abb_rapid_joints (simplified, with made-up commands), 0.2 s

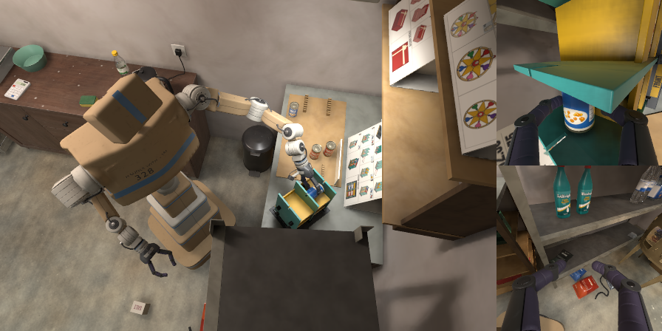R joints -34 -5 7 112 -14 -19 82, 334 -251 893, 85 11 -52, 17 -98 6, 40, tips 0 -29 146, 0 28 147. L joints 34 47 -19 74 -51 -27 60, 570 450 1012, 69 -10 -72, -71 11 -70, 45, tips 0 30 145, 0 -31 146. Torso joints 643. Base. Camera 719 -104 2306, -32 30 -90, 71 71 -1
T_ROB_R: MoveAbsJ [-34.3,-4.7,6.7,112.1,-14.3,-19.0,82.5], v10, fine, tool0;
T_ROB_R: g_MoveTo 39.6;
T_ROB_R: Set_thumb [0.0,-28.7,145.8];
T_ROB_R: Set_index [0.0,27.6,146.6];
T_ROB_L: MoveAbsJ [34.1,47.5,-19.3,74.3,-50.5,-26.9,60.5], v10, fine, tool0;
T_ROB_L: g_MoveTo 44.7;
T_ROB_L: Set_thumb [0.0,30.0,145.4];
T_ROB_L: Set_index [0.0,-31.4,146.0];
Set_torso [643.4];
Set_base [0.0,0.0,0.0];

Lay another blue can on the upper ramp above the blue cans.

T_ROB_R: g_MoveTo 39.8;
T_ROB_R: Set_thumb [0.0,-28.1,145.9];
T_ROB_R: Set_index [0.0,28.1,146.1];
T_ROB_L: MoveAbsJ [33.9,47.5,-19.2,74.5,-50.4,-26.8,60.5], v10, fine, tool0;
T_ROB_L: g_MoveTo 31.4;
T_ROB_L: Set_thumb [0.0,26.5,144.4];
T_ROB_L: Set_index [0.0,-25.4,144.5];
Set_base [0.0,0.1,0.0];
